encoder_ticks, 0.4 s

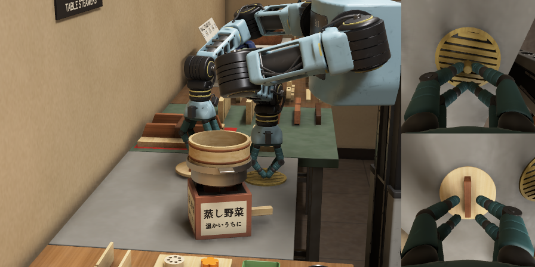R joints 81 61 -104 119 -105 73 94, 391 -223 927, 0 0 -100, -84 54 0, 25, tips 19 -21 131, 19 21 131, -19 21 131, -19 -21 131. L joints 74 -17 -113 93 -107 72 -66, 216 -143 877, 0 0 -100, -100 2 0, 9, tips 18 12 130, 19 -13 131, -19 -7 128, -19 6 128. Torso joints 787. Base. Camera 424 1561 1471, -2 -96 -27, -100 2 -1
2973,2738,859,3403,851,2879,3117,25,19,-21,131,19,21,131,-19,21,131,-19,-21,131,2895,1856,758,3104,834,2872,1303,9,18,12,130,19,-13,131,-19,-7,128,-19,6,128,787,0,0,2048

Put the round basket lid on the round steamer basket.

2973,2737,859,3403,851,2879,3118,26,19,-21,132,19,21,131,-19,21,131,-19,-20,131,2975,1933,840,3231,886,2931,1331,0,18,5,128,19,-1,126,-19,-1,125,-19,-1,125,788,0,0,2048
